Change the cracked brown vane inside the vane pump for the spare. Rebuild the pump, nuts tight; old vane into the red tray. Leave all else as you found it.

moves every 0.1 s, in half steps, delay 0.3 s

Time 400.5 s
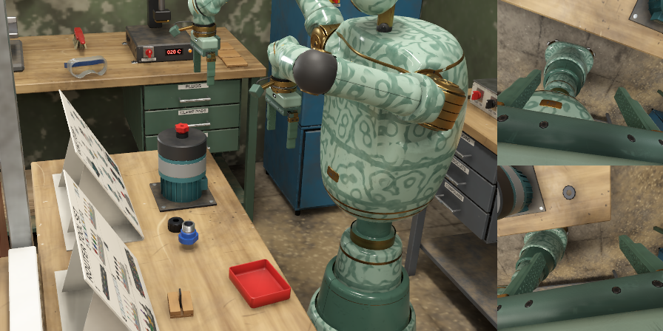C527 R472683748499600500462500593110e530601784 L526691662500600500461500592110e538622593

hold
B500497499
B502490497
B504480495
R497502505 L497500505 B505471492
B505464489
B506457488
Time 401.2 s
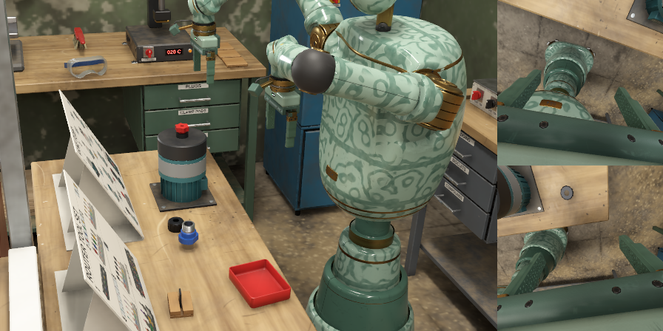C527 R471682751499600500463499593110e529601786 L525691665499600501462499592110e537622594

B507454487
B508453487
B508454487
B507457488
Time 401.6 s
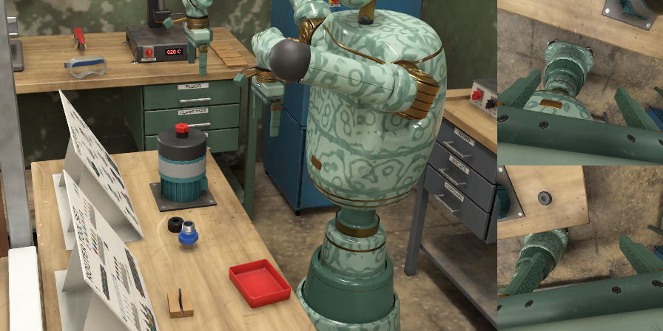C527 R465683770499600500466499594110e524601801 L515691683500600500465499594110e526622610

B506462490
B505468491
B503478494
B502488497
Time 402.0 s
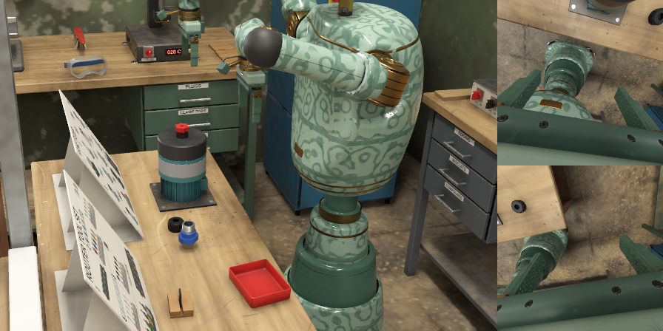C527 R458683792499600500470500595110e519601821 L505691703500600500469500595110e513622630

hold
hold
R501498498
hold
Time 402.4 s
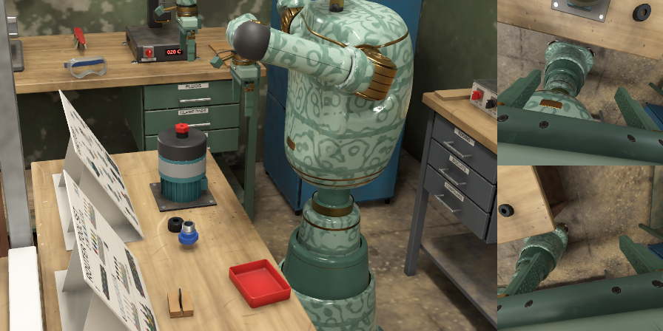C527 R455683802499600500471500596110e516601831 L501691712500600500470500595110e507622641

hold
hold
hold
hold
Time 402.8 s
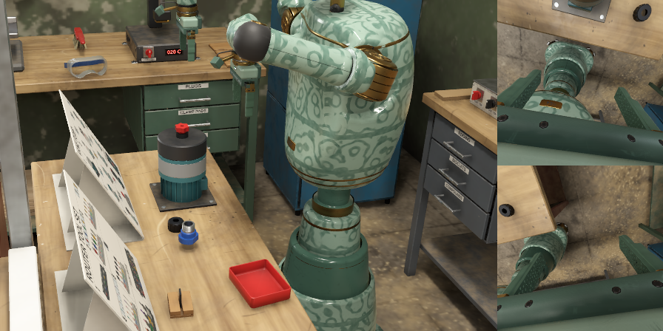C527 R455683802499600500471500596110e516601832 L501691711500600500470500595110e507622641

hold
R500500500500500500460 L502500487
R502498499500500500460 L505498467
R502498499500500500462 L505496440
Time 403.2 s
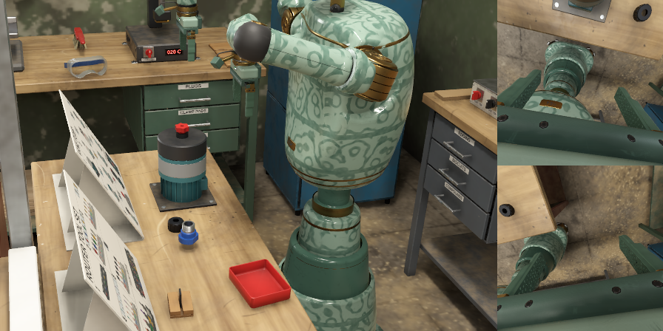C527 R455683801499600500471500596110e516601831 L501691711500600500470500595110e507622640

L507498414
L510498401e539510407
L510496397e548514404
L509496393
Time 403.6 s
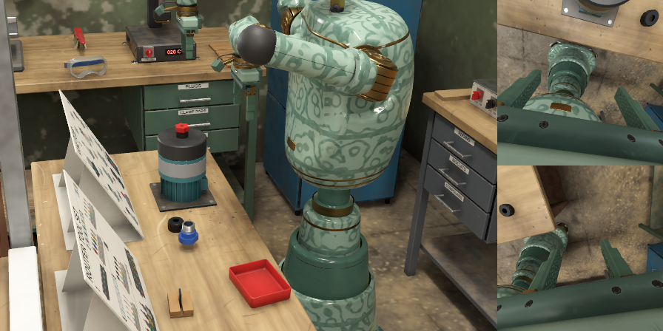C527 R455683801499600500471500596051e516601831 L502690701499600501470499595110e509622633

L509498393
L511498392
L511496392
L509496393
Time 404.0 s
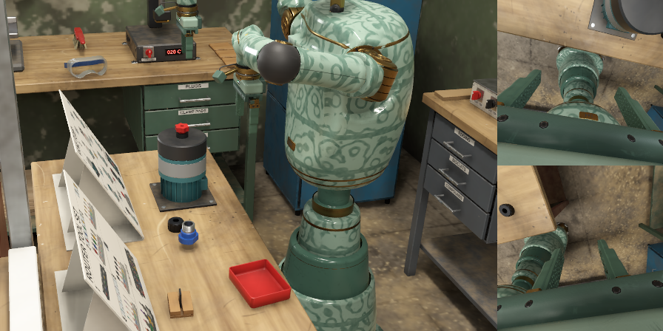C527 R455683801499600500471500596051e516602832 L504690678499600501470499595110e520625612

L509496391
L509498393e591530447
L509498393e591532456
L509496393
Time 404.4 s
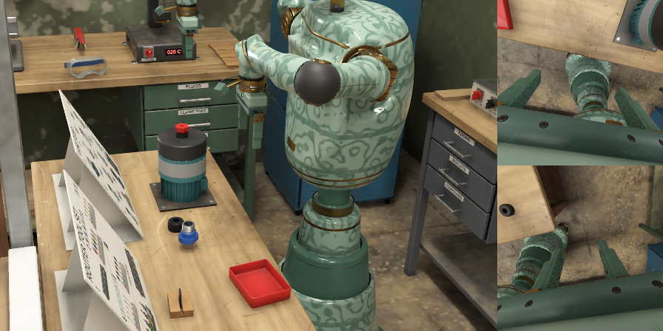C527 R456683801499600500471500596051e516602832 L507689655499600501470499595110e540628593

L509496393
L507496393
L507498393
L507498398498500499500
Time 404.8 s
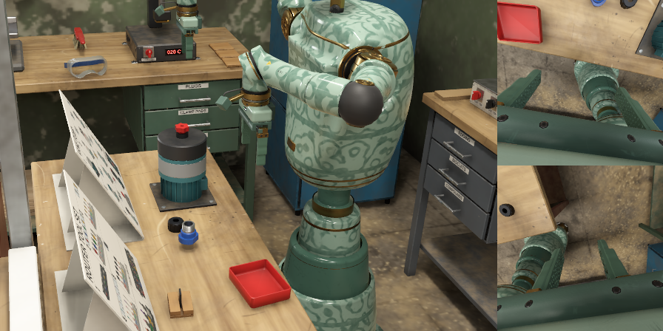C527 R456683801499600500471500596051e516602832 L509689631499600501470499595110e561635583

L508496408
L506498431
L504500457
L502498479
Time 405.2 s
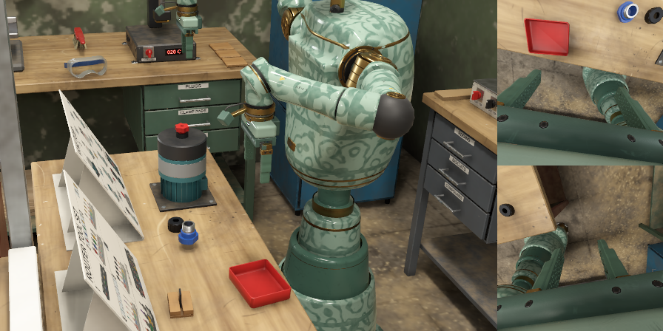C527 R456683801499600500471500596051e516602832 L511688608500600501470499595110e576640580

R500500500
hold
L500500500
hold
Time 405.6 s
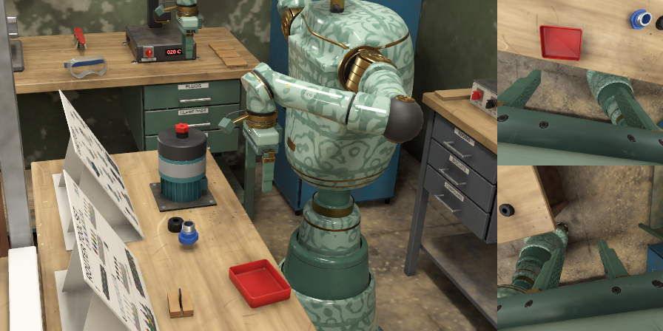C527 R456683801499600500471500596051e516602831 L512688600500600500470500595110e581641580

R500498500498502501500
R501500502496506501500
R501502504492510500500e507516517
R502506506488514502500e513530528
R500510506484520501500e517542535
R500512500479524500500e515552537
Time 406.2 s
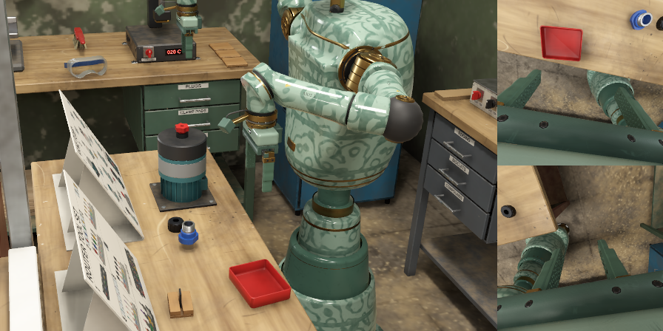C527 R455683801499600499473501596051e517602832 L512688600500600500470500595110e581641580

R498516492475526499500e516562539
R495520485470526497500e509574537
R493524471467524493500e500590534
R490526453464524490500e492600528
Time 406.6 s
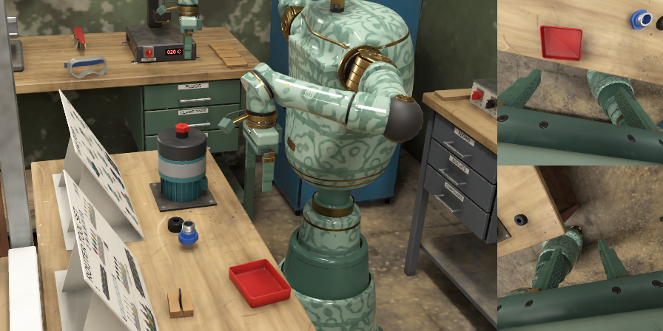C527 R455685802498599486487513598051e520611839 L512688600500600500470500595110e581641580

R485524436463520488500e480604517
R483520415462514486500e463604503
R481512395464510484500e448604488
R481504376467504481500e432596470
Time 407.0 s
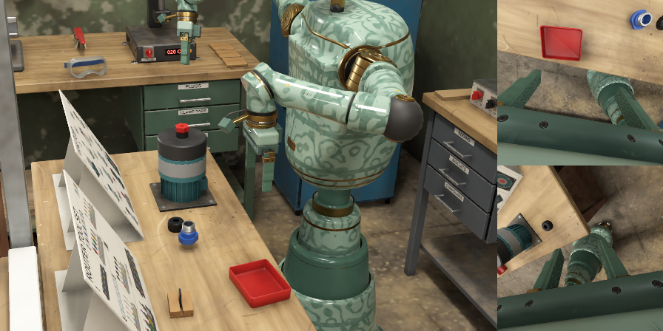C527 R454690796497592462508538592051e520630847 L512688600500600500470500595110e581641580

R484498365472498477500e418586452
R491494359482494474500e410562437
R499490352491492476500e403542421
R507478350500488479500e401520409
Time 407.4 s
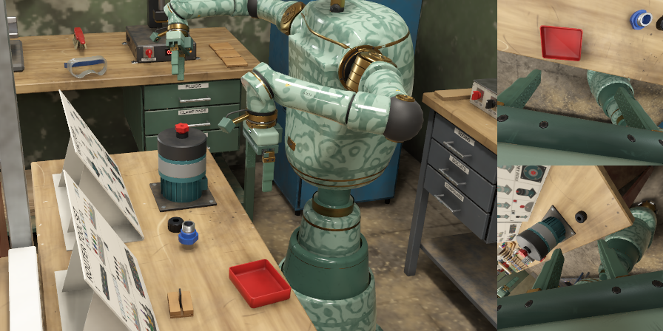C527 R450693773505579438521559578051e509653844 L512688600500600500470500595110e581641580

R517470355509484483500e405496399
R525466361519484488500e411474391
R531464374525486494500e422452388
R533464390530488501500e437436389
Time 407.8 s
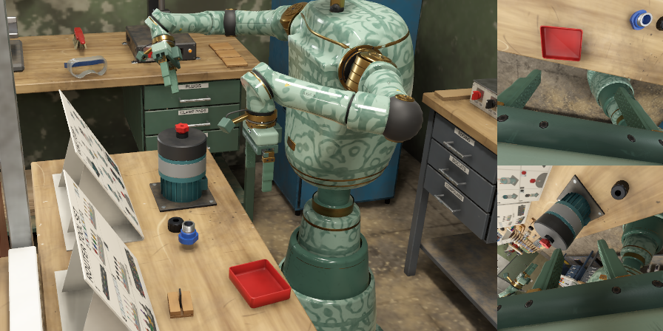C527 R449691741524571434528560575051e488663826 L512688600500600500470500595110e581641580

R532470407534492509500e452426391
R529476422538496516500e469420397
R521478439537500520500e483416403
R515480454536502523500e496420418
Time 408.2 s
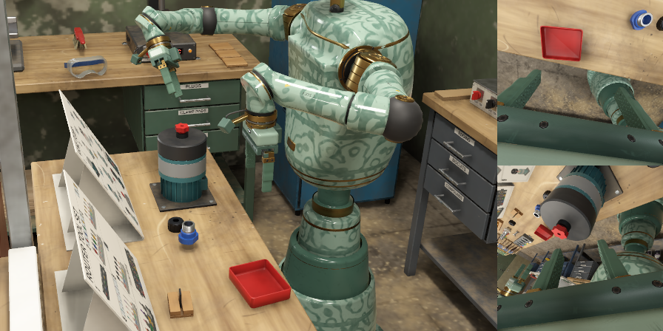C527 R456683712536580452521543587051e471653801 L512688600500600500470500595110e581641580

R509482466532506524500e505426425 Le500500500
R505482474528508525500e512434436
R501480481524508524500e517438445
R500486487519506521500e516454456
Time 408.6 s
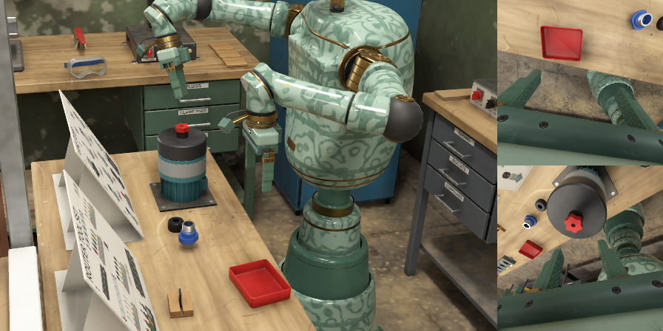C527 R461679698524594478516519597051e466635779 L512688600500600500470500595110e581642580

R498486492513506517500e515462466
R497490497510504512500
R498494499506502506500
hold
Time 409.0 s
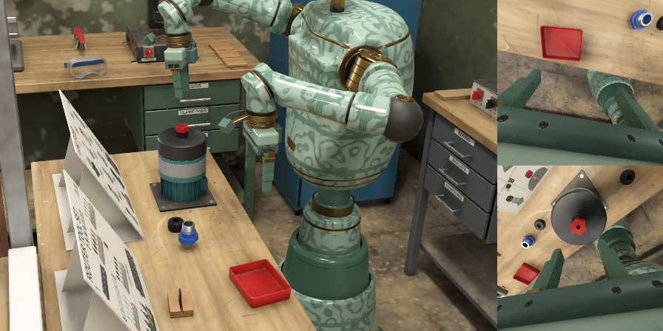C527 R461675693506600496520503598051e470622766 L512688600500600500470500595110e581641580

hold
hold
hold
hold
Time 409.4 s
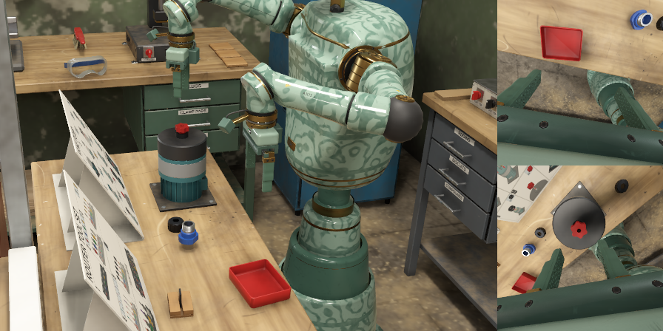C527 R461674692500600501522499598051e471619763 L512688600500600500470500595110e581641580

R502498501
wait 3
R500508500
R501522502
R501542502499500502500
R499558502
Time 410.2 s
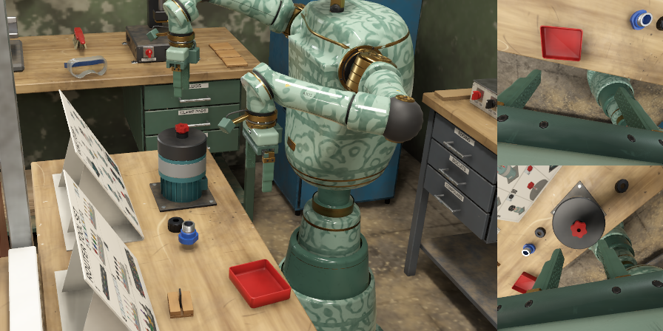C527 R461674692500600501522499598051e471619763 L512688600500600500470500595110e581641580

R499564502
R501562502500502500500
R501546502
R501528502
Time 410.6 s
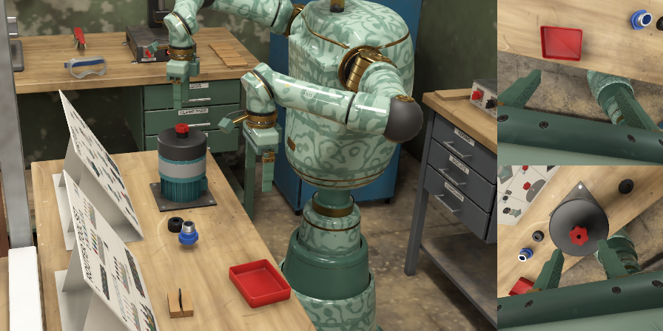C527 R461684693499600500522500598051e470623764 L512688600500600500470500595110e581641580

R500512500
hold
hold
R504506499498500499500
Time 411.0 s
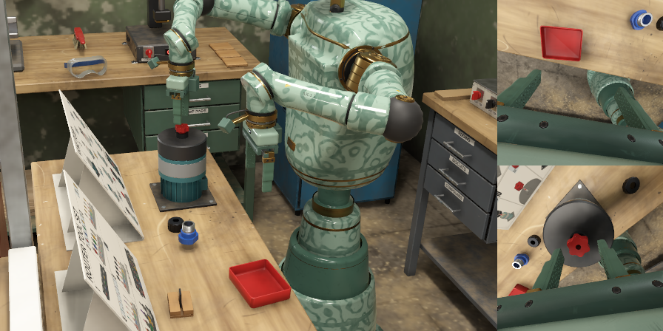C527 R460694693499600500523500597051e468629764 L512688600500600500470500595110e581641580

R505514496
R503524497499500498500
R501530498
R502526499
R502516499
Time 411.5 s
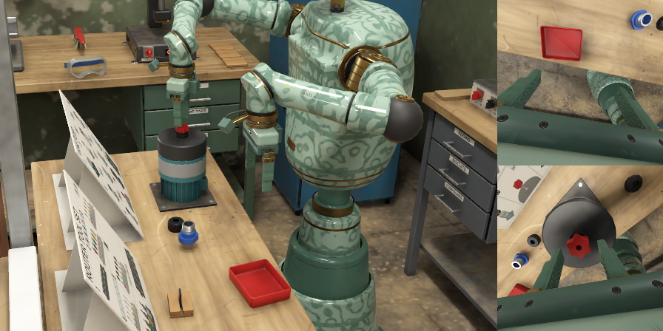C527 R461695692500600499523501597051e468631764 L512688600500600500470500595110e581641580

hold
hold
hold
R501500502500500500460
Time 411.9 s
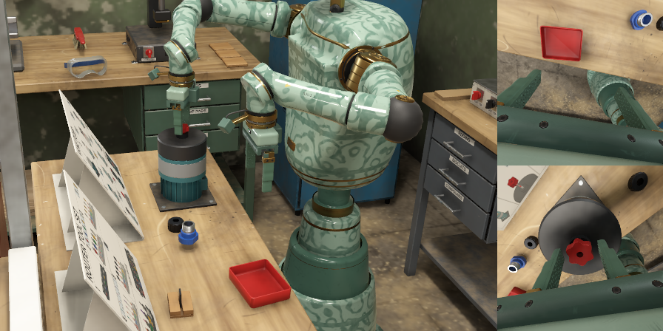C527 R461701692501600500523500597051e467634763 L512688600500600500470500595110e581641580

R501500502500500500460
R500500500500500500460
R500498500
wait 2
R501500502500500500490
R501500502500500500490
R501500502500476500490
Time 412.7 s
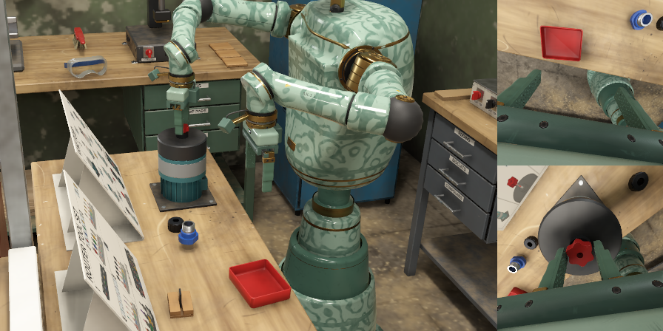C527 R461701692501600500523500597037e467634763 L512688600500600500470500595110e581641580

R502498499498434501500
R502498499498406501500
R502498499498398499500
R502498499498398499500
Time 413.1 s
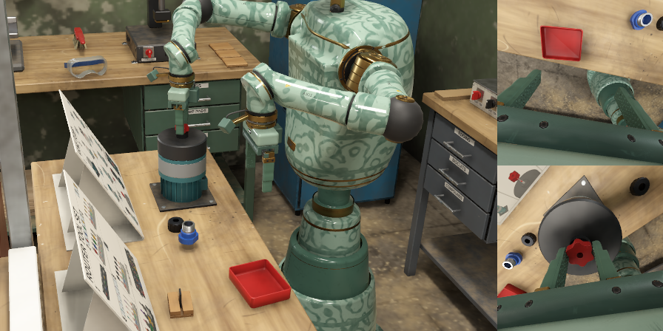C527 R461701692501600500509500600037e467635763 L512688600500600500470500595110e581641580

R502498499498398499500e497540505
R502498499498398499500
R502498499498398499500
R502498499498398499500
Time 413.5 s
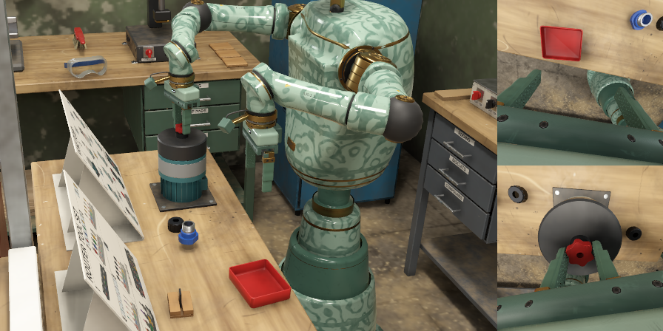C527 R461701692501600500437500577037e466642764 L512688600500600500470500595110e581641580

R502498499498396499500
R502498499498396499500e503538495
R502498499498398499500
R502496499499398498500
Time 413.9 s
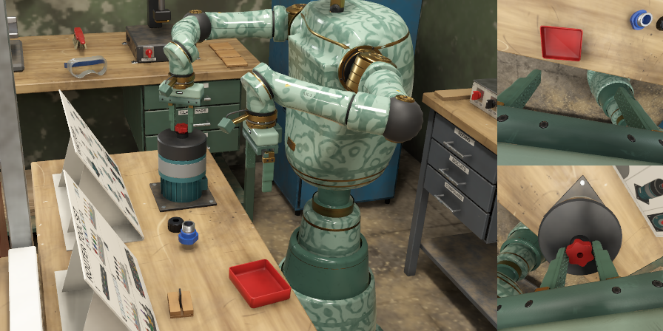C527 R461701692500600500400500510037e466649764 L512688600500600500470500595110e581641580

R502496499499398498500
R502496499499398498500e506534494
R502496499499398498500
R502496499499398498500
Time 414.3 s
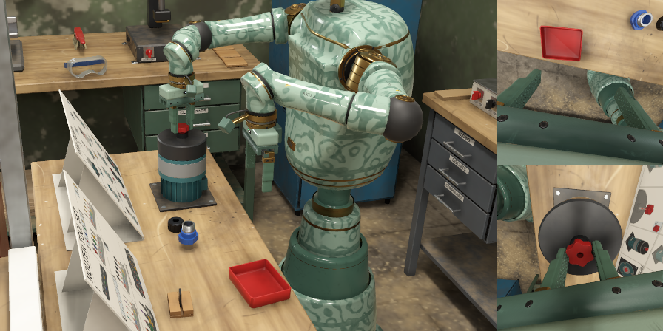C527 R461701692501600500423500436037e467657763 L512688600500600500470500595110e581641580

R501496498498398501500e509534489
R501496498498398501500e508524491
R501496498498398501500e503508497
R500496500498398501500e500502500
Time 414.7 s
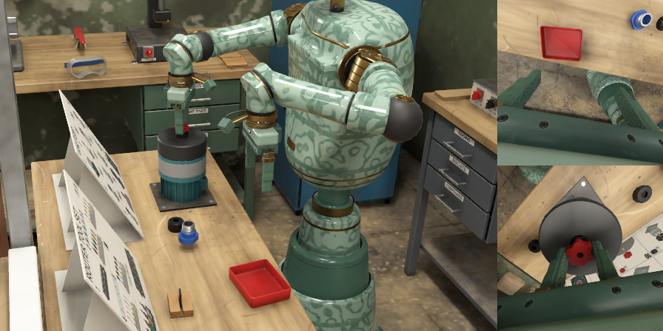C527 R461701692501600501491501400037e468663761 L512688600500600500470500595110e581641580

R500496500498396501500e500504500
R500496500498398499500e500502500
R501496498498398499500e500500500
R501496498498398499500e500502500
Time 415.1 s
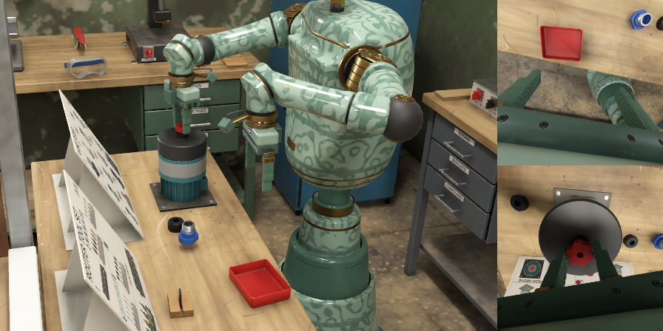C527 R461701692500600501564500423037e469667760 L512688600500600500470500595110e581641580

R501496498498398499500e500502500
R499496498498422499500
R499496498498462499500
hold
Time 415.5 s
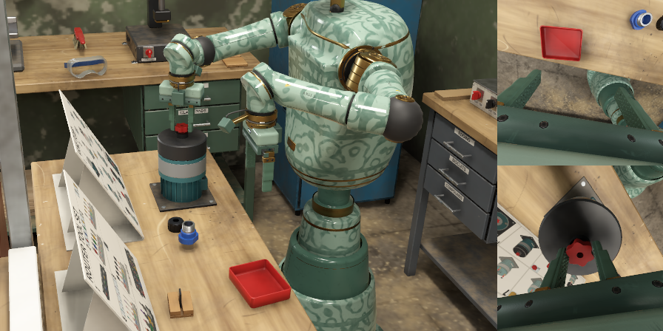C527 R461701692500600501600500492037e469667760 L512688600500600500470500595110e581641580

hold
R499496498500500500515
hold
R502498499
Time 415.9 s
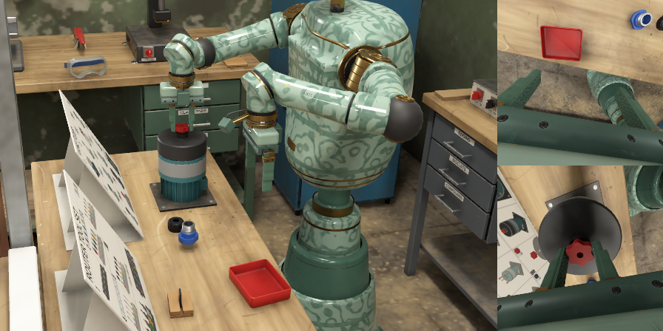C527 R461701692500600500598500518037e470668760 L512688600500600500470500595110e581641580

hold
R502500501500508500500
R501500502500546500500
R500500500500586500500
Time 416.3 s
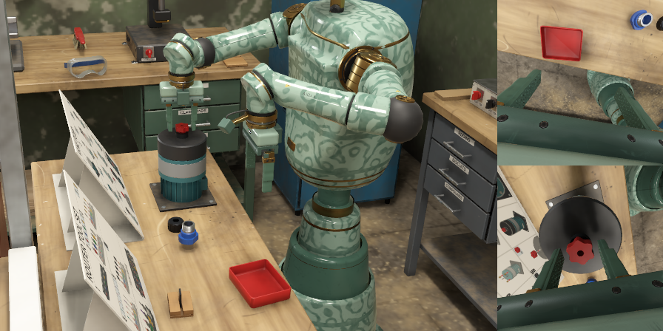C527 R461701692500600500598500518052e470668760 L512688600500600500470500595110e581641580

R501500502500602500500
R501498502500602500500
R501498502500604500500
R501498502499606498500e495472506
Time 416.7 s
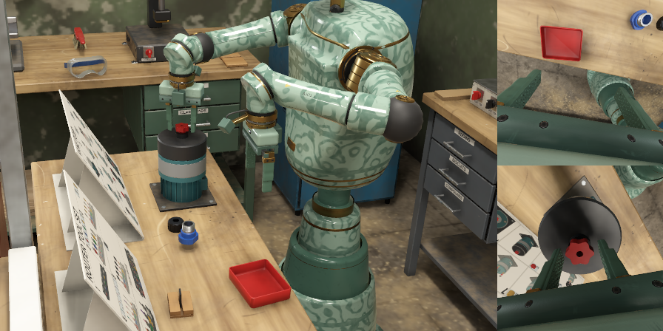C527 R461701692500600500597500474052e469665761 L512688600500600500470500595110e581641580

R500498500499604498500
R502500499500606500500
R502500501502604499500
R501498502502604499500
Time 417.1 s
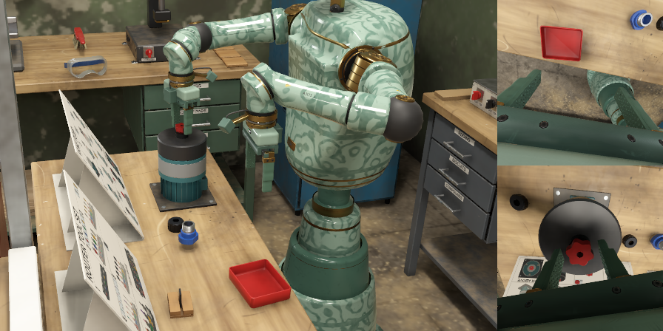C527 R461701692501600500549499413052e467657763 L512688600500600500470500595110e581641580

R500498500500604500500
R501498502500604500500
R501498502502606499500
R502498501502604499500
